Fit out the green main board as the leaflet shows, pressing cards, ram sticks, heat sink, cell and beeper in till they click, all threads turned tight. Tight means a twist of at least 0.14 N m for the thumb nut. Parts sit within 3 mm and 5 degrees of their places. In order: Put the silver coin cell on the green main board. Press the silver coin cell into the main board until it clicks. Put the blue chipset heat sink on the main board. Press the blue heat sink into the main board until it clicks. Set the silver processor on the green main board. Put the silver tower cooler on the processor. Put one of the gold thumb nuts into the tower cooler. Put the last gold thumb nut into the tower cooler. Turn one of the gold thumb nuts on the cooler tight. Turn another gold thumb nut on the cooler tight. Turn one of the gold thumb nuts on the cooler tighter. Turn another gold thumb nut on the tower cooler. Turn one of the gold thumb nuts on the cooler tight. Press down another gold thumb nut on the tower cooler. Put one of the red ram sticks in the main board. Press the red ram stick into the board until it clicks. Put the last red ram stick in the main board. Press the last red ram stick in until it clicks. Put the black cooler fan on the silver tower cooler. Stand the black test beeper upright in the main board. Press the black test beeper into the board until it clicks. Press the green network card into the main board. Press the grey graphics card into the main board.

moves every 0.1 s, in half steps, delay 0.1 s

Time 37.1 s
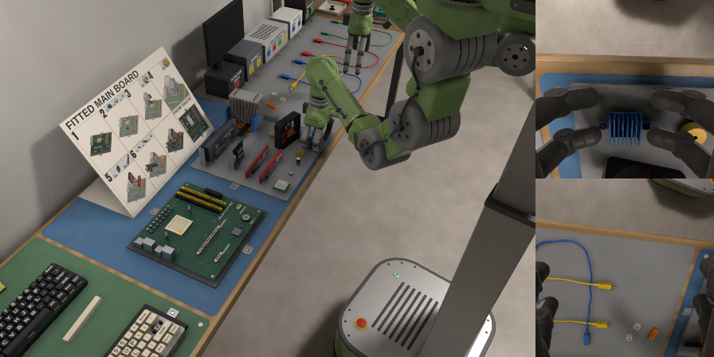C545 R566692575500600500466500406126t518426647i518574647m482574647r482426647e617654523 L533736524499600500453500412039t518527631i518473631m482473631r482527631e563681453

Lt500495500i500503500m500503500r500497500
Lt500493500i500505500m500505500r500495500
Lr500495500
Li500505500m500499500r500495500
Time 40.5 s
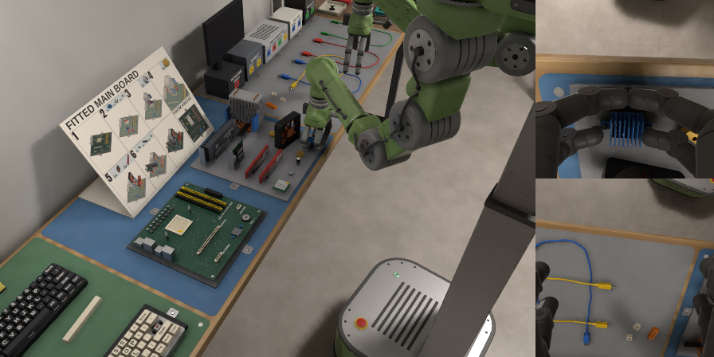C545 R566692575500600500466500406126t518426647i518574647m482574647r482426647e617654523 L533736524499600500453500412000t518509630i518496630m482474631r482522630e563681453

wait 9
Li500502499
hold
Lt500499499
hold
hold
hold
hold
hold
L501494498
L501490498
L501480498
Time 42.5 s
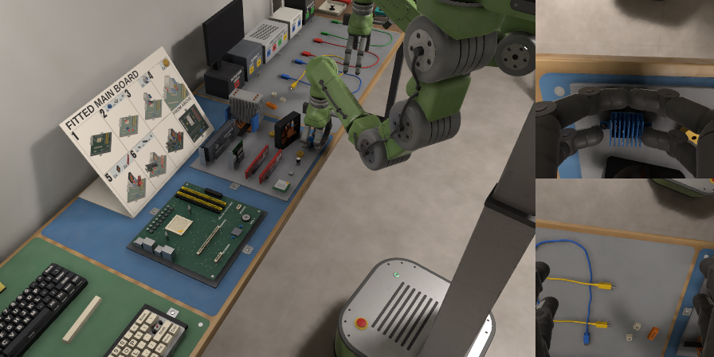C545 R566692575500600500466500406126t518426647i518574647m482574647r482426647e617654523 L533735524499600500453500411000t518509630i518496630m482474631r482522630e563681453

L501470498
L501468498
L501476498
L501486498
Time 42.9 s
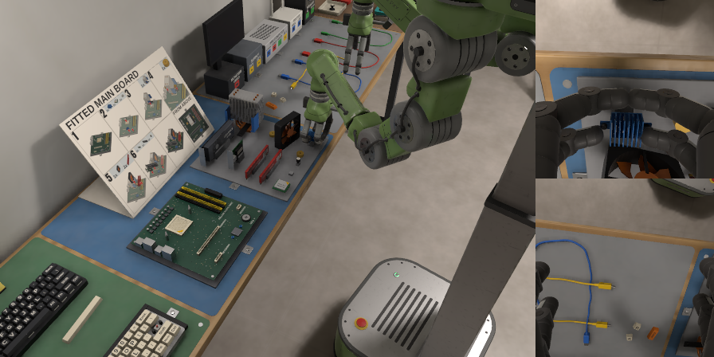C545 R566692575500600500466500406126t518426647i518574647m482574647r482426647e617654523 L533729524499600500453500412000t518509630i518496630m482474631r482522630e563680453

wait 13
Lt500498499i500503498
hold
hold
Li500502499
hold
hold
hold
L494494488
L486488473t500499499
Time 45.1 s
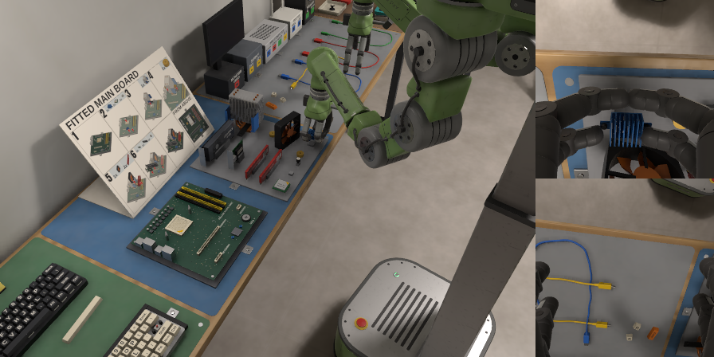C545 R566692575500600500466500406126t518426647i518574647m482574647r482426647e617654523 L532729523499600500453500412000t518509630i518496630m482474631r482522630e563680453

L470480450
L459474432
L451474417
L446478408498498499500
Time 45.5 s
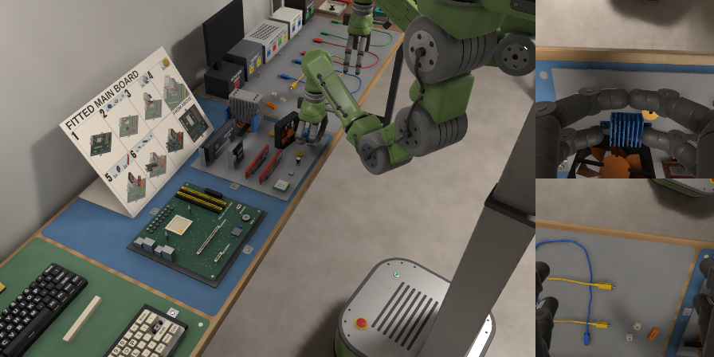C545 R566692575500600500466500406126t518426647i518574647m482574647r482426647e617654523 L524724510499600501453500412000t518509630i518496630m482474631r482522630e563680445

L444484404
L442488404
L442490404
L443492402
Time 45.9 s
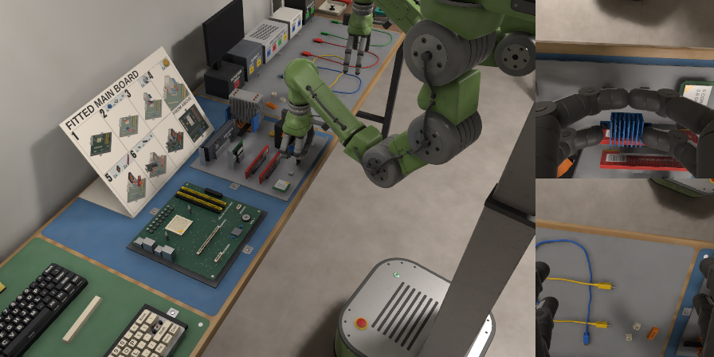C545 R566692575500600500466500406126t518426647i518574647m482574647r482426647e617654523 L513722492500600501454501411000t518509630i518496630m482474631r482522630e564680437

L443496402498500499500
L442498404
L442500404
L442502404497498501500
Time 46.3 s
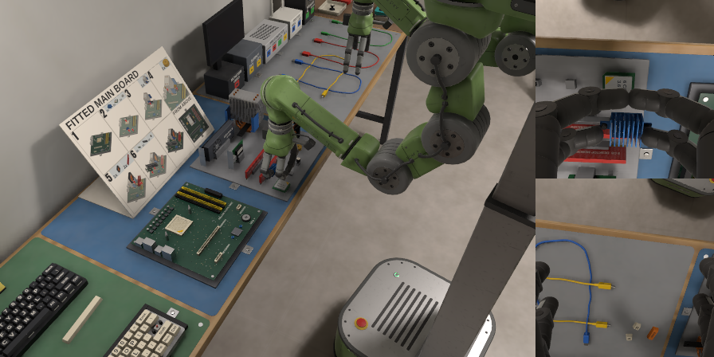C545 R566692575500600500466500406126t518426647i518574647m482574647r482426647e617654523 L501721472501600501454501411000t518509630i518496630m482474631r482522630e564679433

L443506402
L442508404
L444516404497500501500
L446522410t500498499
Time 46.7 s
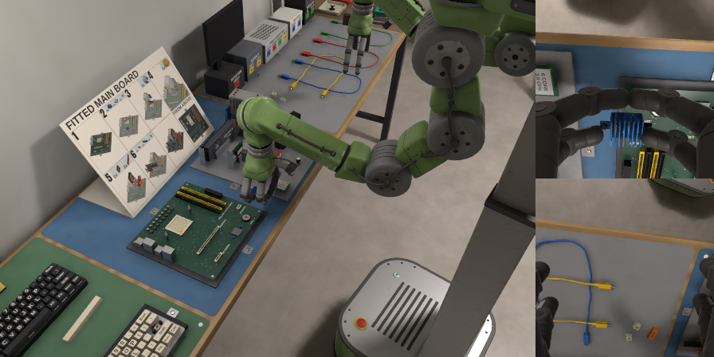C545 R566692575500600500466500406126t518426647i518574647m482574647r482426647e617654523 L487723449501600500455501411000t518509630i518496630m482474631r482522630e559678431

L454526425
L465528443
L481526466
L493518483
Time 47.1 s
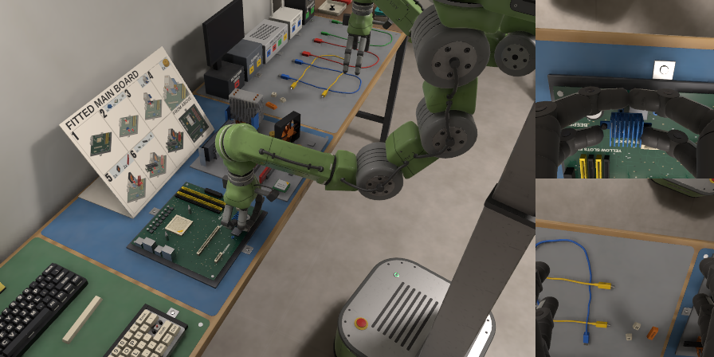C545 R566692575500600500466500406126t518426647i518574647m482574647r482426647e617654523 L479729436502600500455501411000t518509630i518496630m482474631r482522630e554679429

hold
hold
L502498501
hold
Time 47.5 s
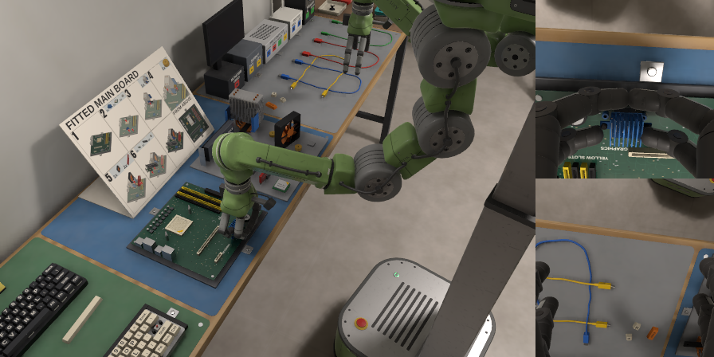C545 R566692575500600500466500406126t518426647i518574647m482574647r482426647e617654523 L479730436501600499455500411000t518509630i518496630m482474631r482522630e554679429

hold
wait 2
L504496502
Lt500499499
L503498499
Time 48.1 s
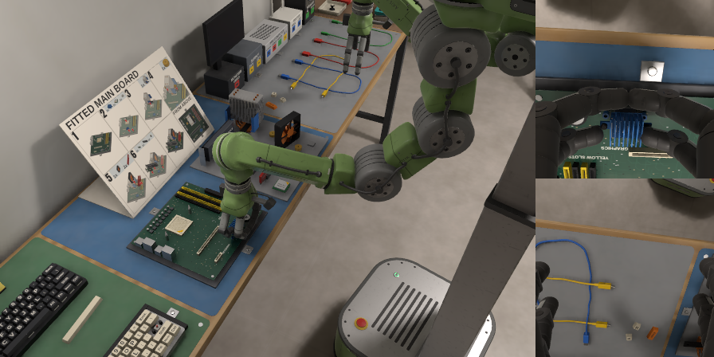C545 R566692575500600500466500406126t518426647i518574647m482574647r482426647e617654523 L479730436501600499455500411000t518509630i518496630m482474631r482522630e554679429

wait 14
Lt500498500i500503499
hold
Lt500498499
hold
Li500502498
hold
L502502501
L500510500
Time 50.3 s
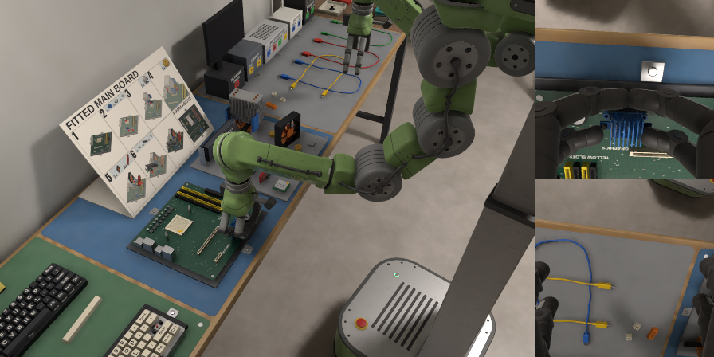C545 R566692575500600500466500406126t518426647i518574647m482574647r482426647e617654523 L479730436501600499455500411000t518509630i518496630m482474631r482522630e554679429

L499516502498500499500
L502516501
L503512499i500502499
L501506498t500499499
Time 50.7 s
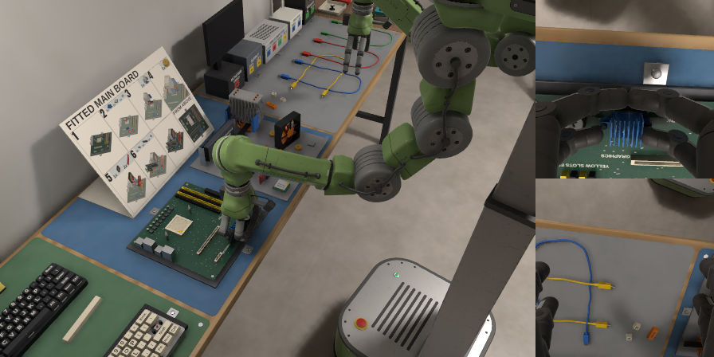C545 R566692575500600500466500406126t518426647i518574647m482574647r482426647e617654523 L478734436502600498455499411000t518509630i518496630m482477630r482521630e554680429

hold
hold
hold
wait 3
L504510500
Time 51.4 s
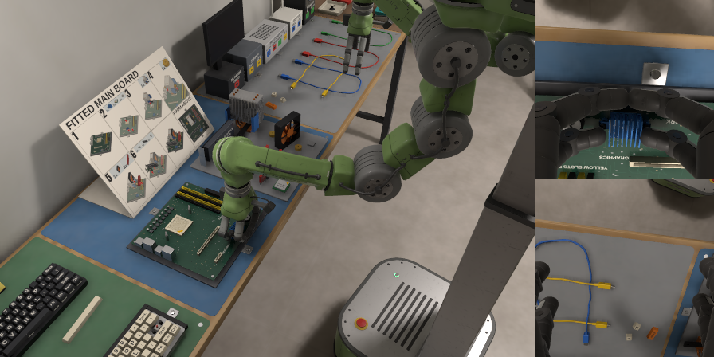C545 R566692575500600500466500406126t518426647i518574647m482574647r482426647e617654523 L478734436501600498455499411000t518509630i518496630m482477629r482521630e554680429

L507518499
L509526500
L511532501
L512532499500500496500
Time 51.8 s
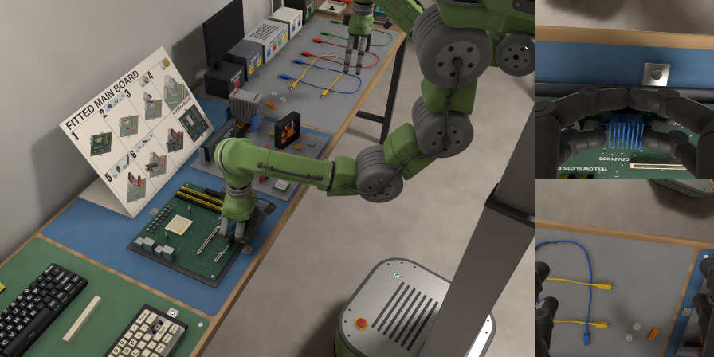C545 R567692575500600500466500406126t518426647i518574647m482574647r482426647e617654523 L479735436499600499455498411000t518509630i518496630m482477627r482522627e555680429

Lr500497502
L510530498
hold
hold
hold
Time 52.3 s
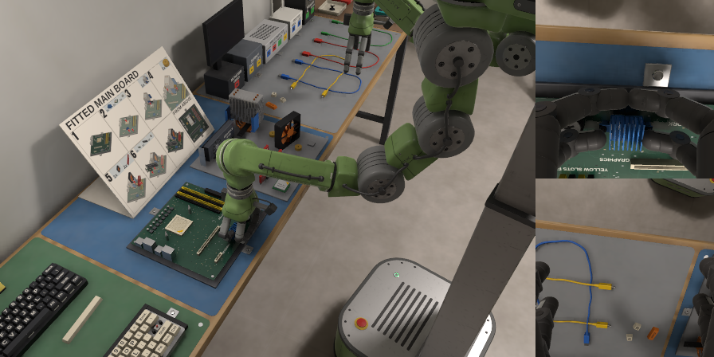C545 R567692575500600500466500406126t518426647i518574647m482574647r482426647e617654523 L479735436499600499455499411000t518509630i518496630m482477626r482523627e555681429

hold
L507512499
L504498500
L503492499
L503488499
L503488499
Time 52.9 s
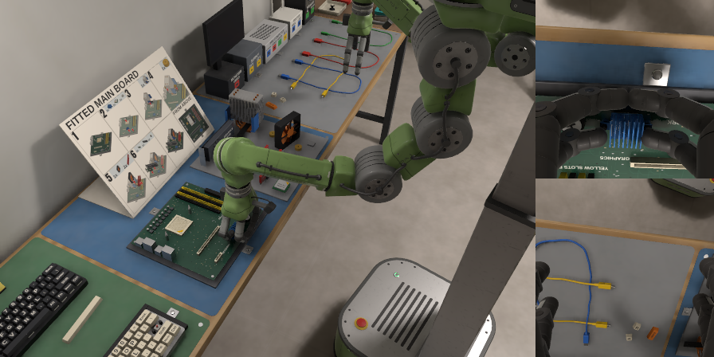C545 R566692575500600500466500406126t518426647i518574647m482574647r482426647e617654523 L479734436501600499455499411000t518509630i518496630m482477629r482522629e554680429

hold
hold
hold
hold
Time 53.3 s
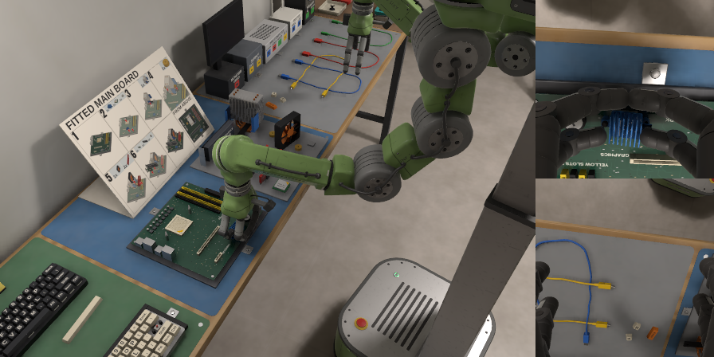C545 R566692575500600500466500406126t518426647i518574647m482574647r482426647e617654523 L479733436502600499455500411000t518509630i518496630m482477630r482521630e554680429

hold
hold
hold
hold
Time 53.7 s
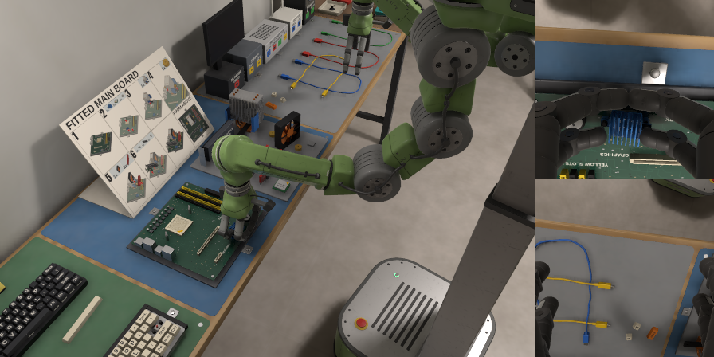C545 R566692575500600500466500406126t518426647i518574647m482574647r482426647e617654523 L479733436502600499455500411000t518509630i518496630m482477630r482521630e554680429

hold
hold
hold
hold
Lt500498500i500503499
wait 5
Lt500499499
hold
L502494501
L502490501i500502499
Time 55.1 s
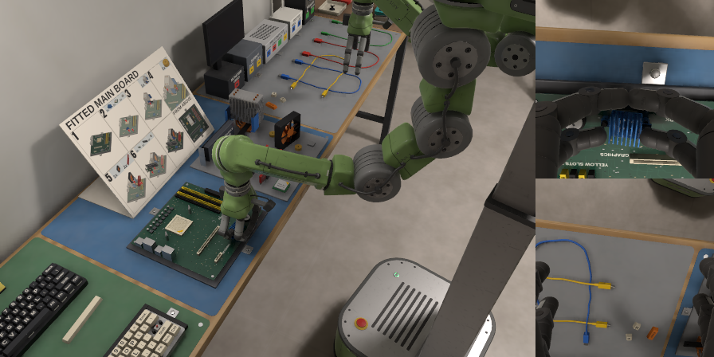C545 R566692575500600500466500406126t518426647i518574647m482574647r482426647e617654523 L479732436502600499455500411000t518509631i518496630m482477630r482521630e554679429

L502488501
L503488499
L503490499
Lt500499500i500499500m500502501r500498501
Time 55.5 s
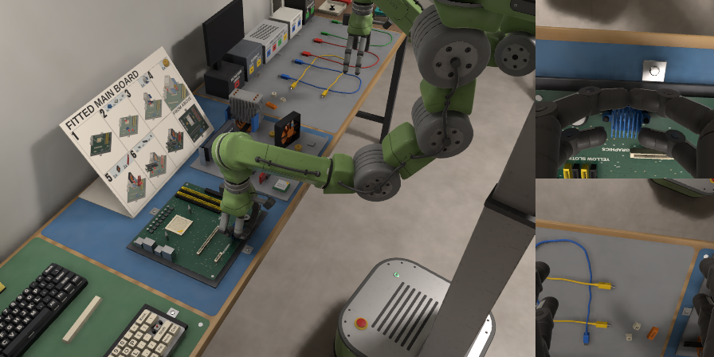C545 R566692575500600500466500406126t518426647i518574647m482574647r482426647e617654523 L479730436502600499455500411000t518509631i518496630m482477630r482520629e554679430

Lt500498500m500504501r500496501
hold
Lt500497500m500505501r500496501
Lt500496500i500502500m500505500r500495500
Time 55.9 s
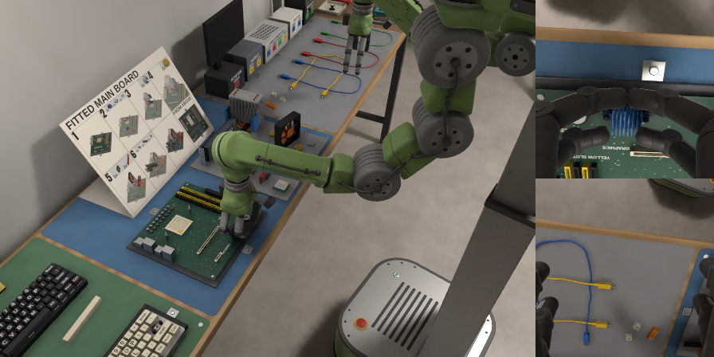C545 R566692575500600500466500406126t518426647i518574647m482574647r482426647e617654523 L479730436502600499455500411000t518508631i518494631m482481631r482516630e554679430

Lm500505500r500495500
Lm500505500r500495500
L501498498m500505500r500495500
Lm500505500r500495500
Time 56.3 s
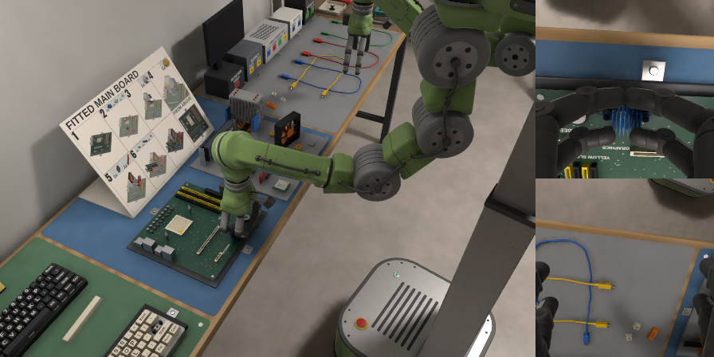C545 R566692575500600500466500406126t518426647i518574647m482574647r482426647e617654523 L479730436502600499455500411000t518506632i518493632m482486631r482511631e554679429

L501500498501500498500m500505500r500495500
L502502501m500505500r500495500
L502502501m500505500
Lt500499498i500503498m500501499r500499499
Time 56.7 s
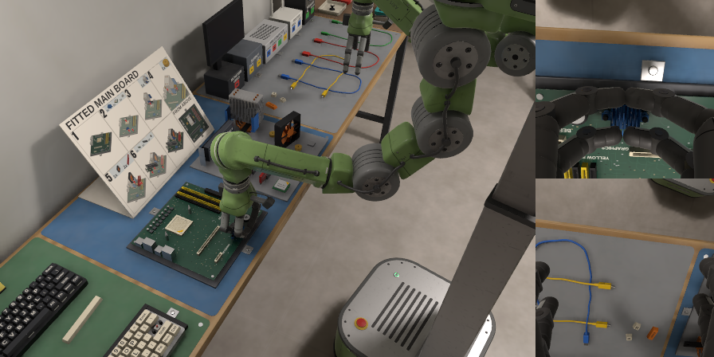C545 R566692575500600500466500406126t518426647i518574647m482574647r482426647e617654523 L479731436503600499455500411000t518506632i518493632m482492631r482506631e553679430

Lt500497497i500505496m500503497r500497497
hold
L503500499i500505497m500503498r500497498
L503506499r500497499
L505512498i500504498
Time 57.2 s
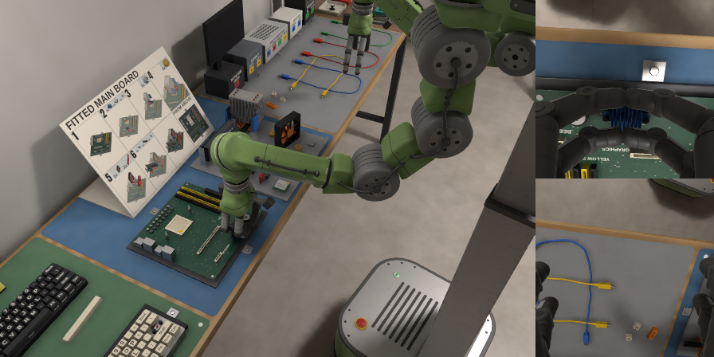C545 R566692575500600500466500406126t518426647i518574647m482574647r482426647e617654523 L479731436503600499455500411000t518506631i518494631m482492630r482505630e553679429

L505518498t500498498
L507524499
L509530500r500498500
L510534498i500503498m500502501
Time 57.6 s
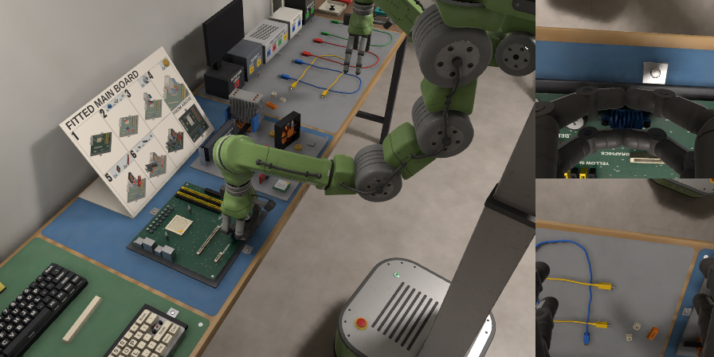C545 R567692575500600500466500406126t518426647i518574647m482574647r482426647e617654523 L479733436500600499455500411000t518506631i518494631m482492627r482505627e554680429

hold
Lt500498499
L510530498r500498503
hold
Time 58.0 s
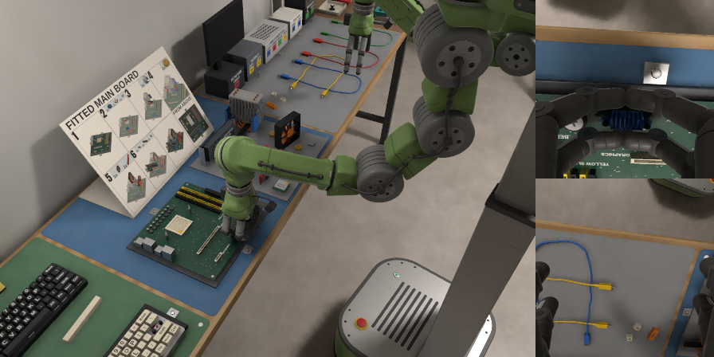C545 R567692575500600500466500406126t518426647i518574647m482574647r482426647e617654523 L479733436500600500455499411000t518506631i518494631m482493627r482505626e555680429

L510526498
L507510499t500499499r500498503
L503492499m500501503
L501482498i500502498r500499502
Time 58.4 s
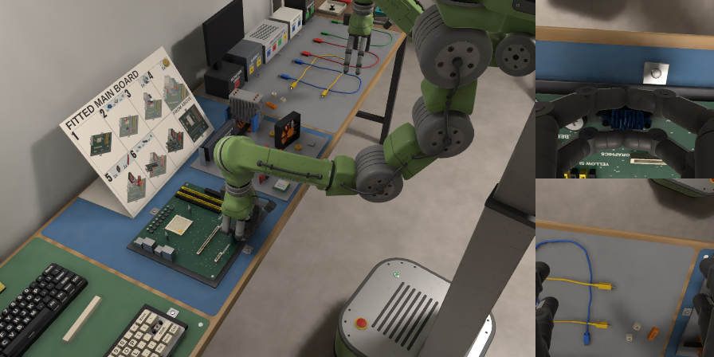C545 R566692575500600500466500406126t518426647i518574647m482574647r482426647e617655523 L479732436502600499455500410000t518507631i518494631m482493629r482505629e554680429

L500476500m500501500
L503482499498500499500
Lr500498499
hold
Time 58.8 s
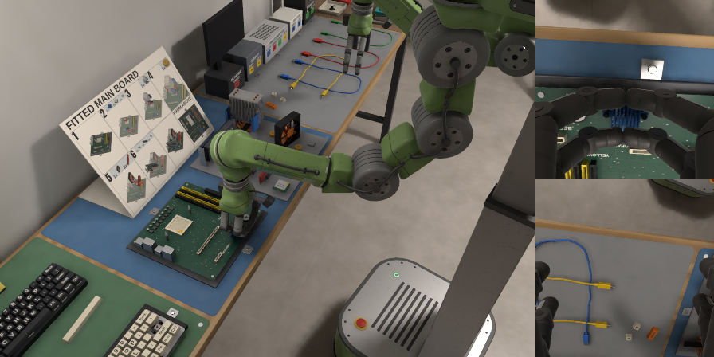C545 R566692575500600500466500406126t518426647i518574647m482574647r482426647e617654523 L479729436503600498455500410000t518507631i518494630m482492630r482505630e553679430

Lm500502499
hold
hold
L503494499
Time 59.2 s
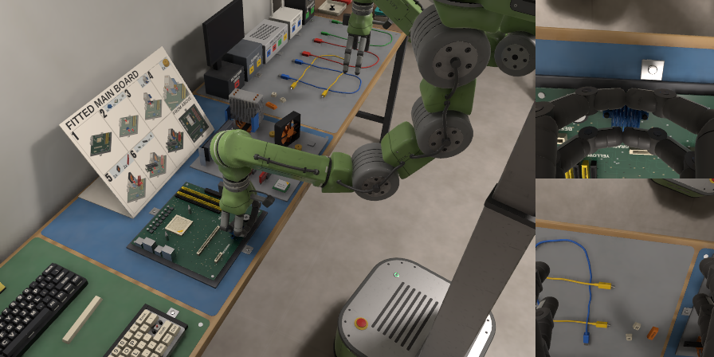C545 R566692575500600500466500406126t518426647i518574647m482574647r482426647e617654523 L479729436503600498455500411000t518507630i518494630m482492630r482505630e553679430

L503488499
L503486499
L502486501
hold
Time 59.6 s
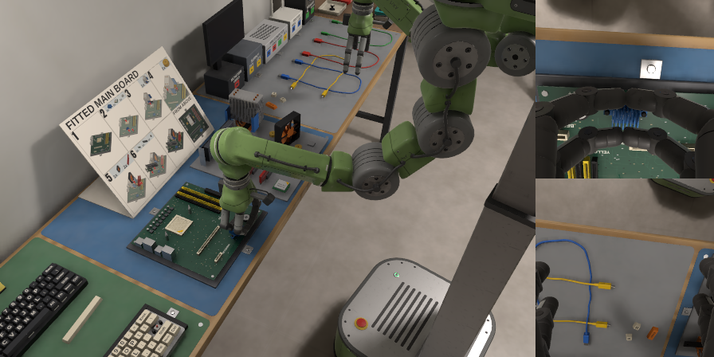C545 R566692575500600500466500406126t518426647i518574647m482574647r482426647e617654523 L479727436503600498455500410000t518507630i518494630m482492630r482505630e553678430

hold
Lt500499499
L501498498
L501500498r500497499
L502506496501500503500m500503499
L502514496501502503500
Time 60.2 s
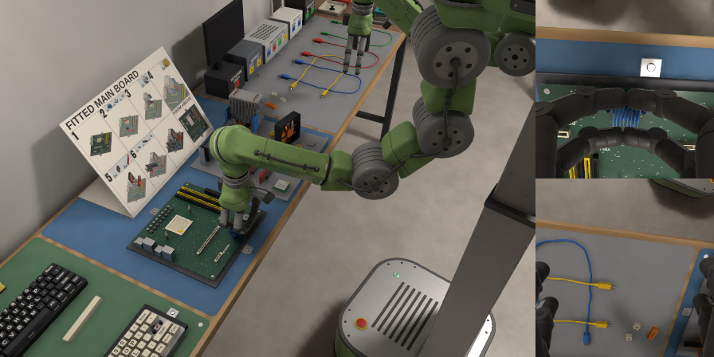C545 R566692575500600500466500406126t518426647i518574647m482574647r482426647e617654523 L478727436502600499455500411000t518507630i518494630m482492630r482505630e553678430

L504520497503504504500
L502522496503504504500
L504528495501502503500
L505530498
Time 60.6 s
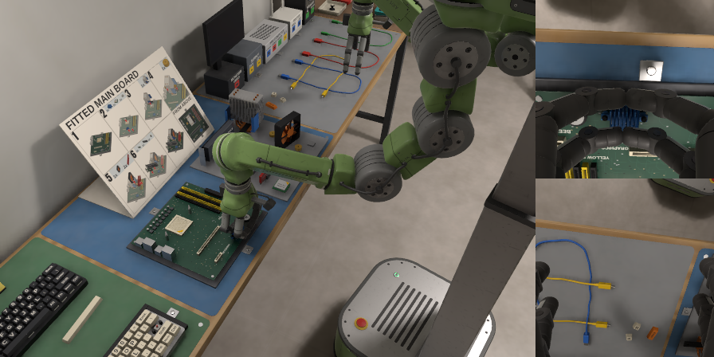C545 R566692575500600500466500406126t518426647i518574647m482574647r482426647e617654523 L479732435500600500453500412000t518507630i518494630m482492630r482505630e555680429

L510534498m500502499r500498499
L512544499
L512548497500500496500m500502502
L512546497
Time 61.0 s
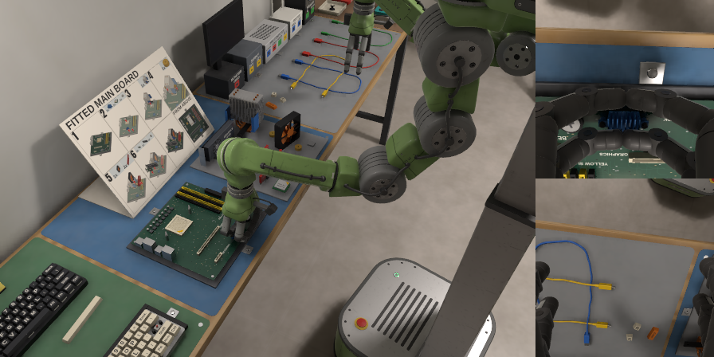C545 R567692575500600500466500406126t518426647i518574647m482574647r482426647e617654523 L479734435497600500453499412000t518507630i518494630m482492625r482506625e556681429

L512546497r500497504
hold
hold
L512536497
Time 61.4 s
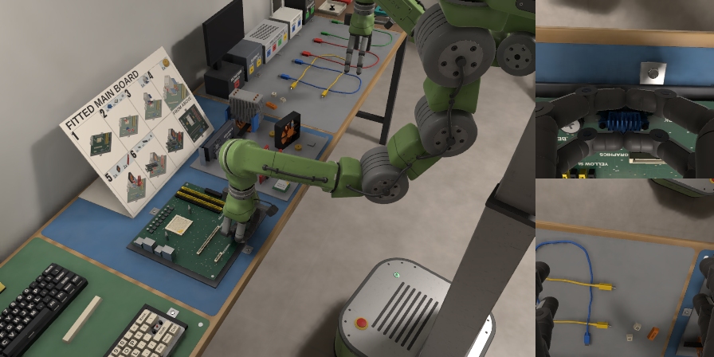C545 R567692575500600500466500406126t518426647i518574647m482574647r482426647e617654523 L479734435495600501453499412000t518507630i518494630m482492625r482506625e557681429

L510526498
L507506499t500498499m500502504
L504486500
L506468505t500500499i500500499m500501502r500499502
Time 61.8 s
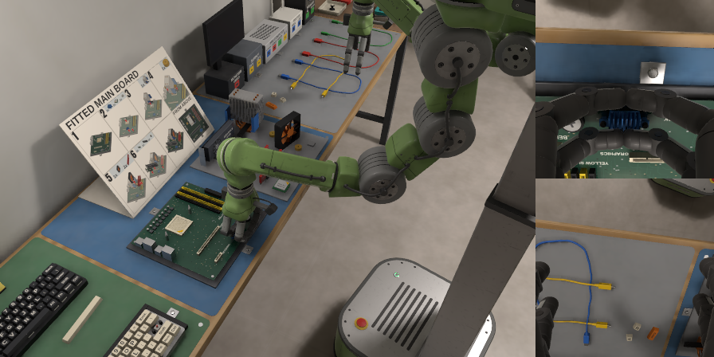C545 R566692575500600500466500406126t518426647i518574647m482574647r482426647e617655523 L479732435499600501453500412000t518507630i518494630m482493629r482505629e556680429

L508456511t500504500i500496500m500499501r500503501
L515458520t500508501i500492501m500496501r500507501
L521470530t500506501i500494501m500497501r500504501
L524478538t500507500i500492500m500493500r500507500
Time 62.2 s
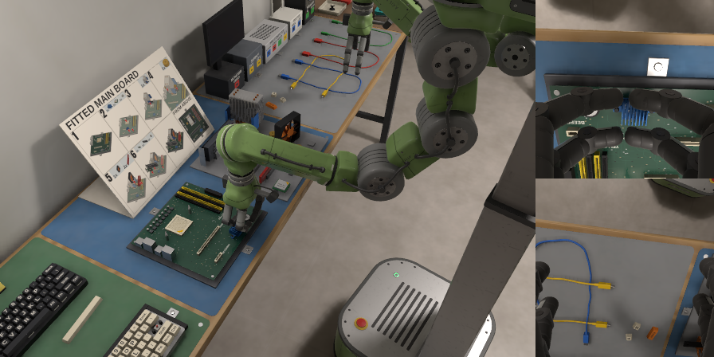C545 R566692575500600500466500406126t518426647i518574647m482574647r482426647e617654523 L482724441499600500453500412010t518514631i518487631m482489631r482510631e556679430

L526484543t500502500i500497500m500497500r500503500
L529488547t500505500i500494500m500493500r500507500
L532492549t500501500i500498500m500497500r500503500
L533496551t500506500i500494500m500493500r500507500
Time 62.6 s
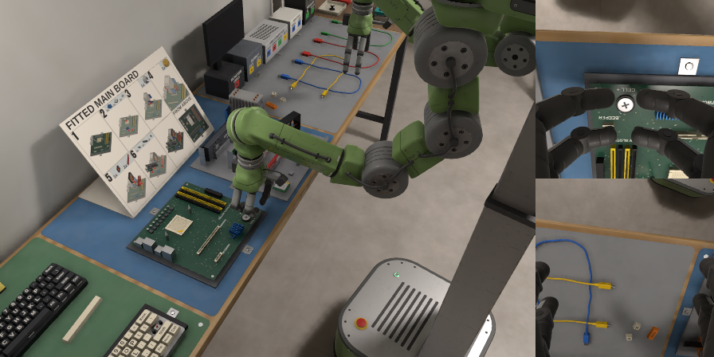C545 R566692575500600500466500406126t518426647i518574647m482574647r482426647e617654523 L488722451500600500453500412019t518518631i518482631m482484631r482516631e560678431

L534500554t500501500i500499500m500498500r500502500
L534502554t500506500i500494500m500493500r500507500
L532506553t500501500i500499500m500498500r500502500
L532508553t500506500i500494500m500493500r500507500
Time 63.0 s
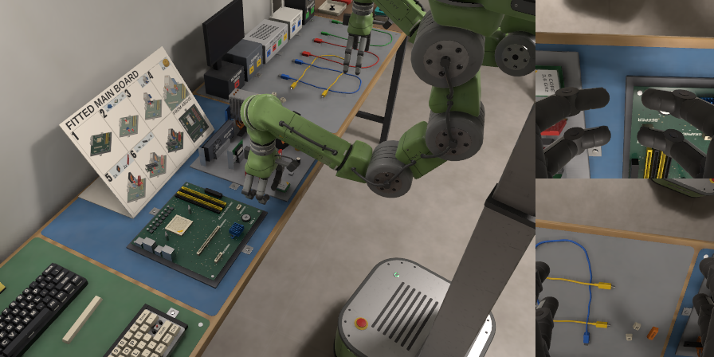C545 R566692575500600500466500406126t518426647i518574647m482574647r482426647e617654523 L494722461500600500453499412028t518522631i518478631m482479631r482521631e563679432

L533512551t500501500i500499500m500499500r500502500
L530514548t500506500i500494500m500494500r500507500
L528518544t500501500i500499500m500499500r500501500
L525522541t500506500i500494500m500494500r500506500
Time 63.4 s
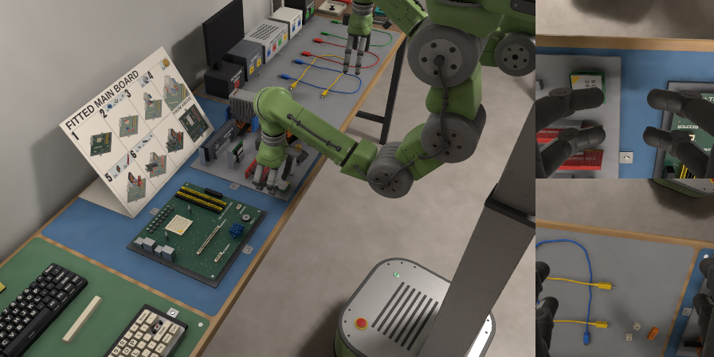C545 R566692575500600500466500406126t518426647i518574647m482574647r482426647e617654523 L500726472500600500453500412036t518526631i518474631m482474631r482526631e565681433

L523524535t500501500i500499500m500499500r500501500
L518520526t500505500i500494500m500494500r500506500
L514516518
L507508508
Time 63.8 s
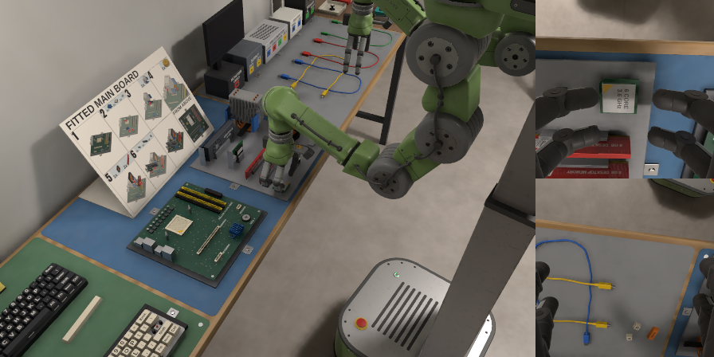C545 R566692575500600500466500406126t518426647i518574647m482574647r482426647e617654523 L504730479500600500453500412045t518531631i518470631m482470631r482530631e565682434

hold
hold
hold
hold
L503512499
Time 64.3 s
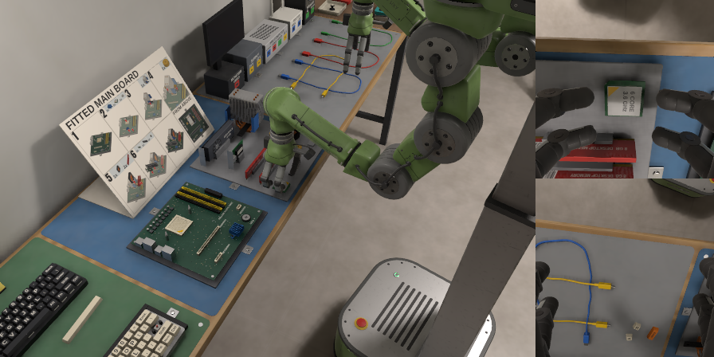C545 R566692575500600500466500406126t518426647i518574647m482574647r482426647e617654523 L504731479500600500453500412047t518532631i518468631m482468631r482532631e565682434

L503524499
L501528498
L500524500
L500514500
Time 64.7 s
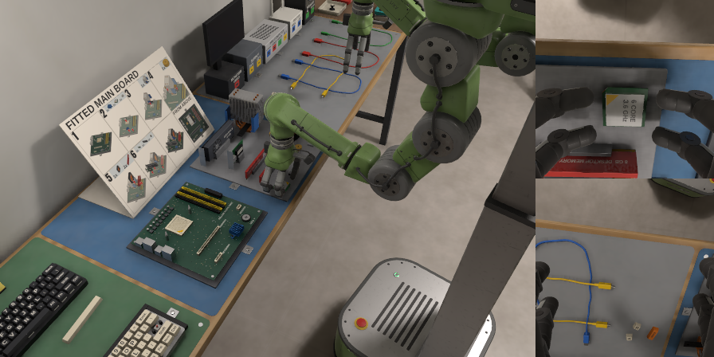C545 R566692575500600500466500406126t518426647i518574647m482574647r482426647e617654523 L504737479500600500453500412047t518532631i518468631m482468631r482532631e566683433

L503504499
hold
Lt500498500i500503500m500503500r500497500
Lt500496500i500505500m500505500r500495500
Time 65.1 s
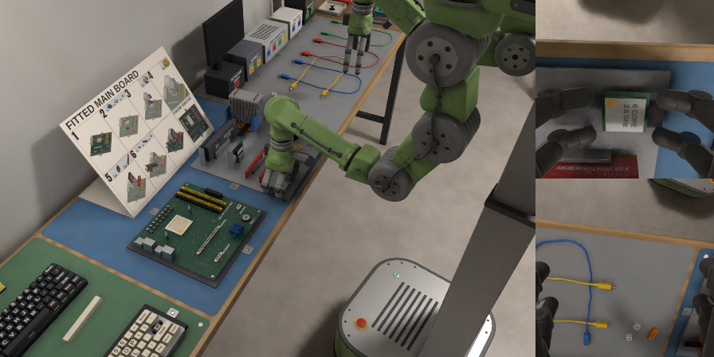C545 R566692575500600500466500406126t518426647i518574647m482574647r482426647e617654523 L505737479500600500453500412046t518531631i518469631m482469631r482531631e566684433

Li500505500
Lt500495500i500505500m500505500r500495500
Lt500495500i500505500m500505500r500495500
Li500505500m500505500r500495500
